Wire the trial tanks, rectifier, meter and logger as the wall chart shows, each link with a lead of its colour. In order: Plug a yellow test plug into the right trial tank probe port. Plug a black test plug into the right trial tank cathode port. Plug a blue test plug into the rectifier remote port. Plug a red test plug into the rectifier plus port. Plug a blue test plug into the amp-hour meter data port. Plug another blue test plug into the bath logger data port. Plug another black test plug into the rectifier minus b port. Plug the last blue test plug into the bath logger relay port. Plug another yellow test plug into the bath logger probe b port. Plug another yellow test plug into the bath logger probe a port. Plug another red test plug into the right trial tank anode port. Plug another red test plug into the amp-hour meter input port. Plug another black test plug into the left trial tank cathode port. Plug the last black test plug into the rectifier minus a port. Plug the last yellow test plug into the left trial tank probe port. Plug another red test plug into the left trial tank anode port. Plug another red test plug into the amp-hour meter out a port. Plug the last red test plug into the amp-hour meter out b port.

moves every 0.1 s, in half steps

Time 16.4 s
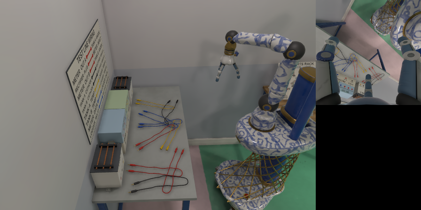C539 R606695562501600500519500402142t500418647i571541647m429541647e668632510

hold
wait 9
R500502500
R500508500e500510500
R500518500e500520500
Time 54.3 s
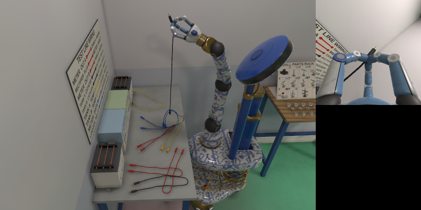C539 R518596525416455530551455574000t500490634i503502632m491505634e596695536

hold
hold
hold
hold
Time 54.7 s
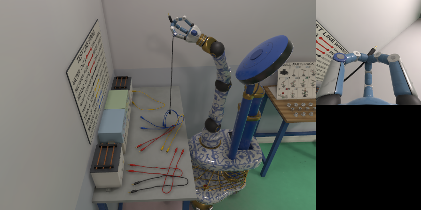C539 R518596525416455530551455574000t500491634i503502632m491505634e596695536

hold
hold
hold
hold
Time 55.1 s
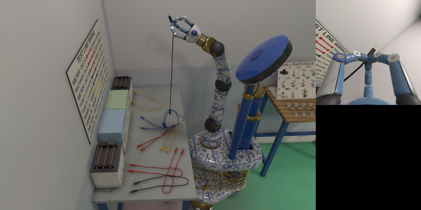C539 R518596525416455530551455574000t500491634i503502632m491505634e596695536

hold
R492502515
R485504532499500498500
R475506554499500496500
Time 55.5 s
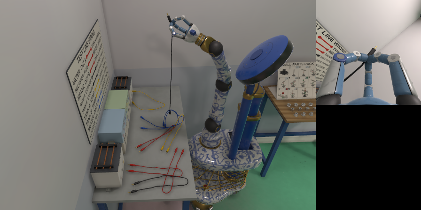C539 R516596529416455530550455574000t500490634i503502632m491505634e597695537

R468510569499500496500
R464512579498500494500
R465514581498500492500
R465518582497500490500
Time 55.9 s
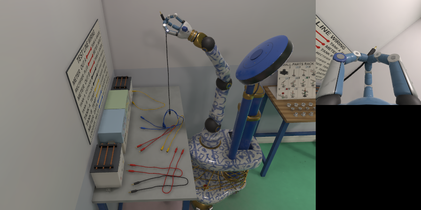C539 R508599545414459531549454574000t500491634i503502632m491505633e598696541

R467522582496500489500
R469526579496500487500e486502523
R469528579496500487500
R469528579494500487500
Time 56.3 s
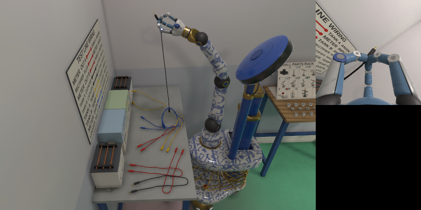C539 R501604561411467531545452576000t500490634i503502632m491505633e596696546

R471526579496500489500
R473526580498500492500
R476526581
R479522572499502498500
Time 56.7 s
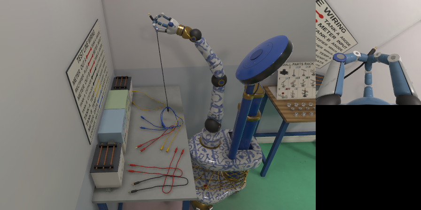C539 R494611582409474532541452577000t500491634i503502632m491505633e593696551

R483518558e491506530
R487512540
R492508528
hold
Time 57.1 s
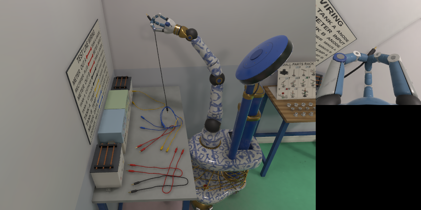C539 R491614591409474532541451577000t500490634i503502632m491505633e591698556

hold
hold
hold
hold
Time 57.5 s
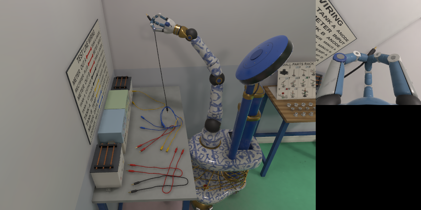C539 R491615592409474533541451577000t500490634i503502632m491505633e591698556

hold
hold
hold
R509500516500504500500
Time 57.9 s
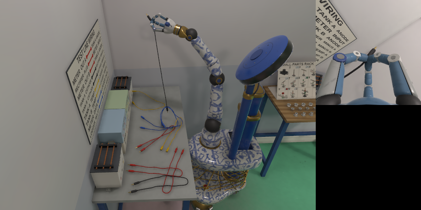C539 R491615592409474533541451577000t500490634i503502632m491505633e591698556

R517500532500508500500
R530502554500512500500
R540504571500516500500
R545504580500518500500
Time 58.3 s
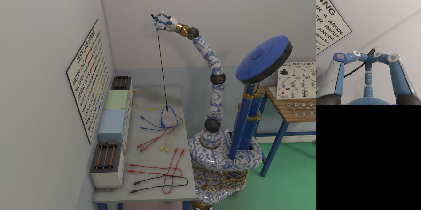C539 R497615603412474540548451573000t500490634i503502632m491505633e594698558

R545504580500520500500
R546506580500522500500
R545508576500522500500
R540508567500520500500
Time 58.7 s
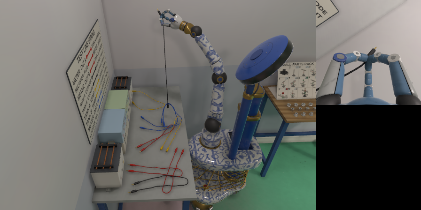C539 R507617621419474553559451565000t500490634i503502632m491505633e596699560

R532508555500518500500
R522506537500514500500
R514502523500508500500
R507500510
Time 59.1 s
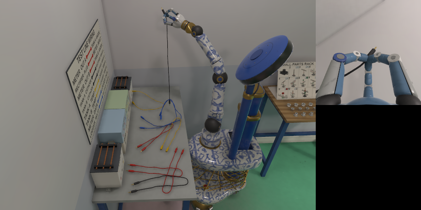C539 R513618631425474561565451559000t500490634i503502632m491505633e597699561

R501500504498502501500
hold
hold
hold
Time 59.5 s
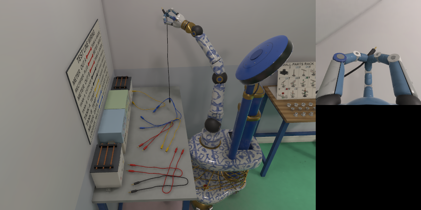C539 R513618631426474562565452558000t500490634i503502632m491505633e597699560

hold
hold
hold
hold
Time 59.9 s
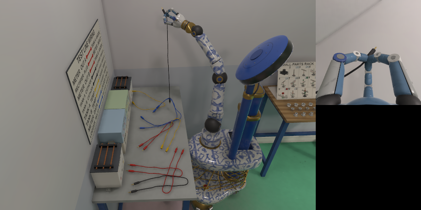C539 R513618631426474562565452558000t500490634i503502632m491505633e597699560

hold
hold
hold
hold
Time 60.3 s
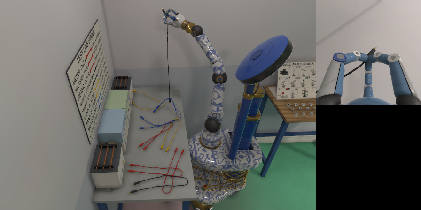C539 R513618631426474562565452558000t500490634i503502632m491505633e597699560

hold
hold
hold
R506514494496500495500
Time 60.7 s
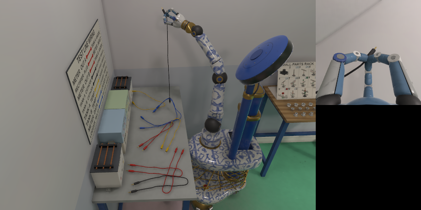C539 R513618631425475562565451559000t500490634i503502632m491505633e597699560

R515530487489500487500
R527546479483500478500
R531566473476500470500e532500488
R536576469473498467500
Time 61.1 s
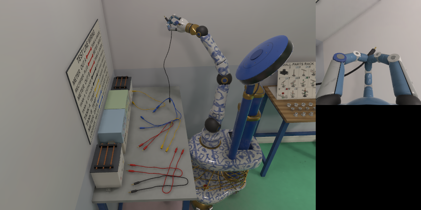C539 R519631626423497564556449565000t500491634i503502632m491505633e603699557

R535580472473496467500
R530586482475490468500
R523592493476482470500
R516596505479480473500
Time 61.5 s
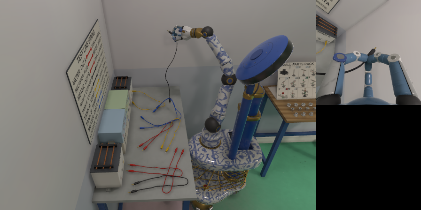C539 R526651622420525555538451578000t500491634i503502632m491505633e611701558

R509596514484482476500
R502594531488488481500
R494588546491494484500e518520538
R487584550491496486500
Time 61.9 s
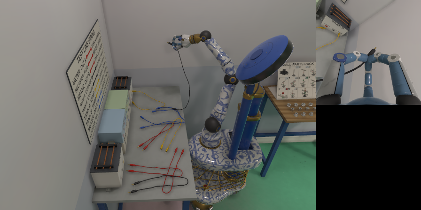C539 R525672629421540546525453585000t500491634i503502632m491505633e618705565

R481582552493496490500
R471580547495496491500
R460578540496492493500
R450576533498488494500
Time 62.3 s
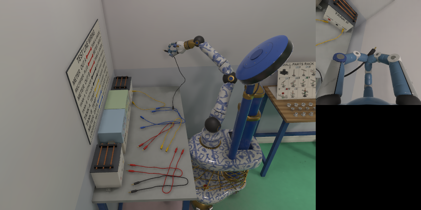C539 R517690639421547540518456588000t500491634i503502632m491505633e618709573

R445576530498486494500
R439574526498484494500e478528555
R438572522499484496500
R437572514498484494500
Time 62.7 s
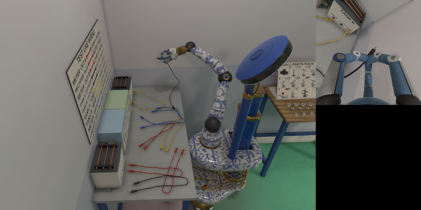C539 R504707644419551529505457590000t500491634i503502632m491505633e613714584

R434572504498484492500
R432572497498484492500
R432572492498484492500
R434572490499484490500
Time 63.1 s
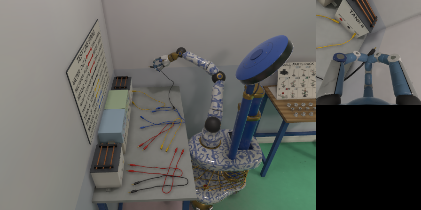C539 R489724643419557517490459590000t500491634i503502632m491505633e605719593

R438574488499484490500
R443576480498484494500
R448578475498482494500
R454582473500482494500e475538533
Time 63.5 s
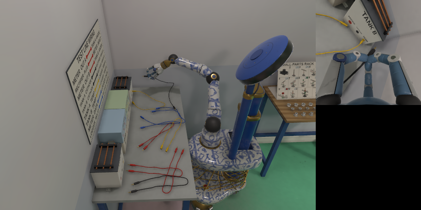C539 R476742638421561506476460589000t500491634i503502632m491505633e596725600

R457584472501482497500e483540533
R470586472501484502500e501540529
R481592473499488504500
R481592474498490507500
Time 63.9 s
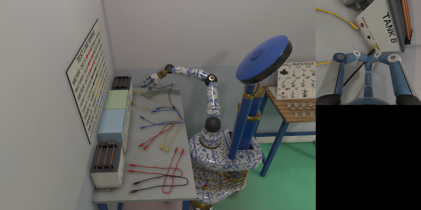C539 R470762631420560497467460585000t500491634i503502632m491505633e595734606

R474586479499492509500
R462570487500496506500
R454550494501498502500
R461530498
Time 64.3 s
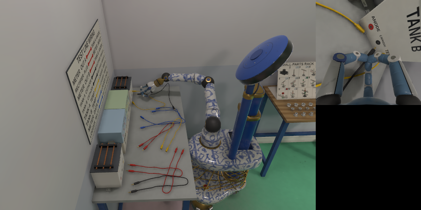C539 R461776628418557494465459584000t500491634i503502632m491505633e591741611

R477516501
R490506501
R496502499
hold
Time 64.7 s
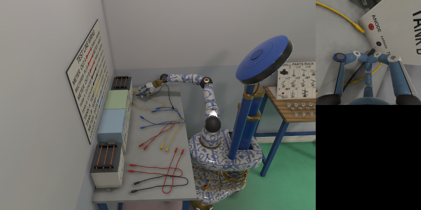C539 R459778628418557495466459584000t500491634i503502632m491505633e588742611

hold
hold
hold
hold
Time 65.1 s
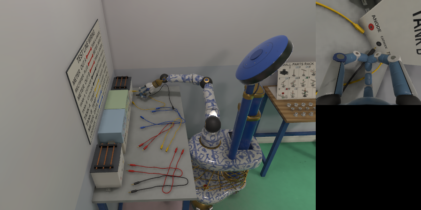C539 R459778628418557495466459584000t500491634i503502632m491505633e588742611

R492498501499498504500
R485496499500498506500
R483496499
R487498500501500502500
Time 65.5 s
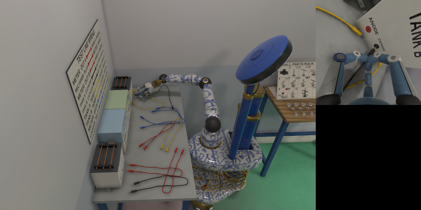C539 R456777628417555494466458584000t500491634i503502632m491505633e587744612

R490502501
R492502502501500502500
R494502502
R495502504
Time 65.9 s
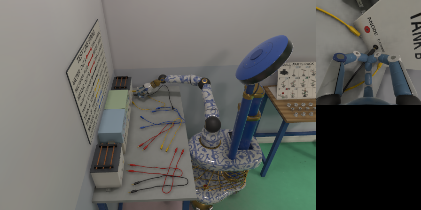C539 R454778629416554494466457584000t500491634i503502632m491505633e585745612

R494500502
R496500499
hold
hold
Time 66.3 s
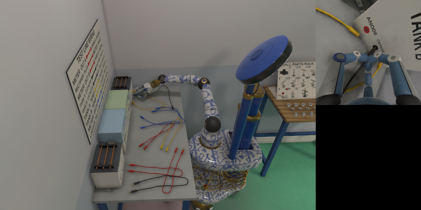C539 R453778629416554494466457584000t500491634i503502632m491505633e584745612

hold
R498498501
R496498499
R491500499
R489500499
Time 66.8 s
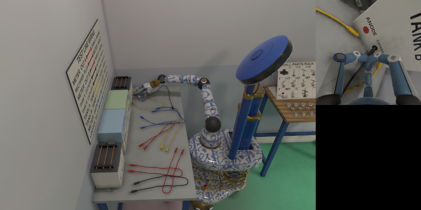C539 R453778629416554494466457584000t500491634i503502632m491505633e583745612

R487500500
R487500500
R487500500
R485500499
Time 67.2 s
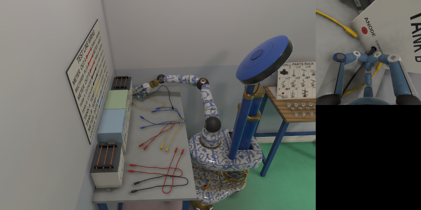C539 R451778629416554494466457584000t500490634i503502632m491505633e582745612

R482500497
R480500498
R480500498
R483502499
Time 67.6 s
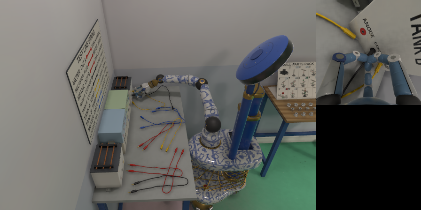C539 R450778629416555494466457584000t500490633i503502631m491504633e580745612

R487500498
hold
hold
R491500499t500512492i490494491m514493489
R496500499t500504495i498499496m506498494
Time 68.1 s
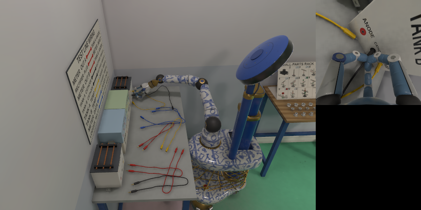C539 R450778629416554494466457584000t500490633i503502631m491504633e580745612

R497500499t500496498i509505500m497503498
R499498498t500499500i506504502m500501500
R514488498t500493501i510506503m495504501
R531476499t500493501i509505502m492505502
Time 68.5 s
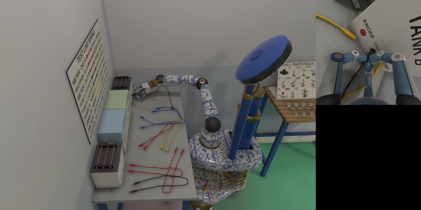C539 R450777628416554494466457584007t500488632i509505632m489506632e581744612

R554458493499500498500m493504500
R569444486499500496500m497502500
R566438464499498490500e555454474
R557438442501498483500e538442463
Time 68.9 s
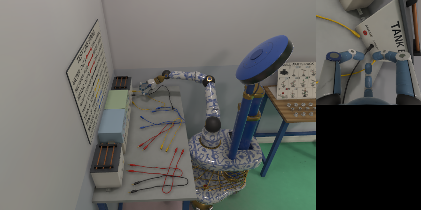C539 R464766625418557494465458584023t500481633i517510633m483510632e593736608

R548440428502500480500
R544442421502500479500
R541444418501498477500
R541444418499498477500
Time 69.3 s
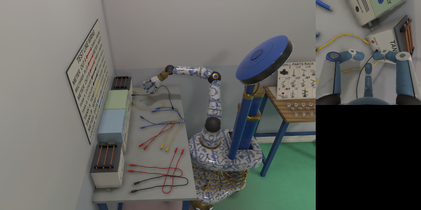C539 R475753608428569496459462583023t500481633i517510633m483510632e599721596

R541444418499498477500
R541444418500498475500e498456448
R541444418501500477500e494462449
R541444418501500477500e492464450
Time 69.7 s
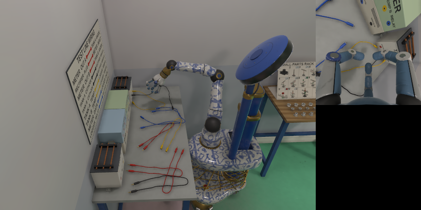C539 R484741591440580496454469583023t500481633i517510633m483510632e600711584

R541444420501498477500
R540446420499498477500
R536452430500500479500
R529460440500500481500
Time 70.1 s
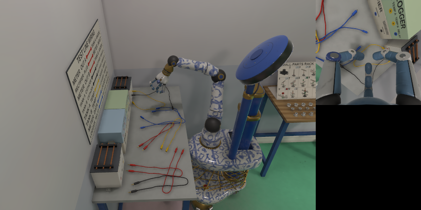C539 R494730574453588497449476583023t500481633i517510633m483510632e598704573

R520472458500500487500
R512482473499500492500
R508490487
hold
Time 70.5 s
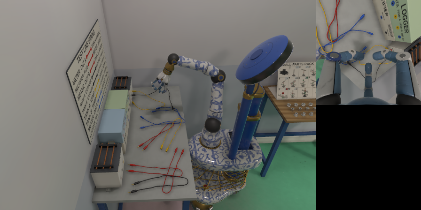C539 R497725567459591498448479583023t500481633i517510633m483510632e596702568

hold
hold
hold
R500498500
R504494501
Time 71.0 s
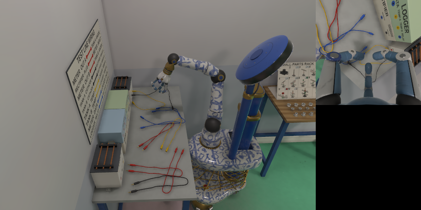C539 R497725567460591497448479583023t500481633i517510633m483510632e596702568

R510490499501500502500
R515484500501500504500e518496484
R518480498503500503500e522492470
R519478494504500505500e523490465
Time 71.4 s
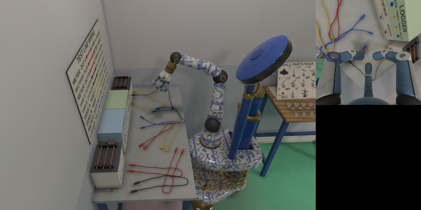C539 R500722567457591499448477583023t500481633i517510633m483510632e599701565

R519478494504500505500e521490462
R518478492503500503500e518490457
R516482491504500501500e514488451
R513486488504500501500e511488448
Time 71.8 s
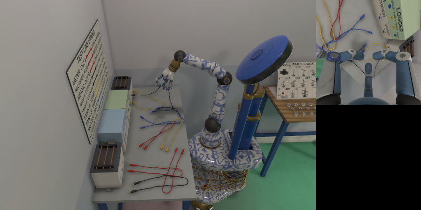C539 R504717566455589501449473582023t500481633i517510633m483510632e604699556

R506492487504500501500e504490448
R501496489504500499500e496492449
R495502491e486492450
R490508495501500497500e482492455
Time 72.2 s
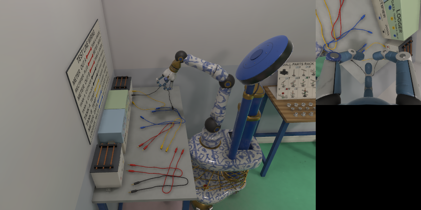C539 R505716563455589504449471581023t500481633i517510633m483510632e604697544

R485514499499500496500e477492461
R482518504498500494500e473494469
R483520507496500495500e471496476
R485520511495500497500e474498483
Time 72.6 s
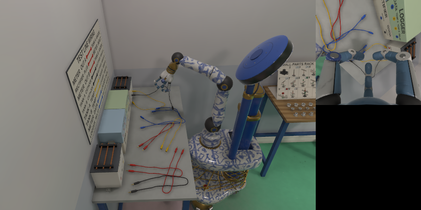C539 R501720563458591503448474581023t500481633i517510633m483510632e598695537

R483520514495500497500e475498489
R485518513495500497500e477498493
R488516514496500499500e482500495
R492512513496500499500e487500498
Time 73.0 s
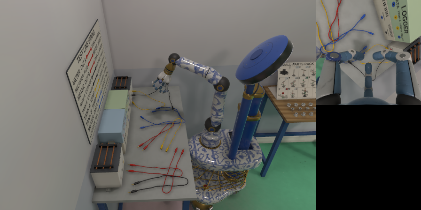C539 R499723566459591500448477582023t500481633i517510633m483510632e593695535

R493508511496500499500e489500499
R496504506
R499502503
hold
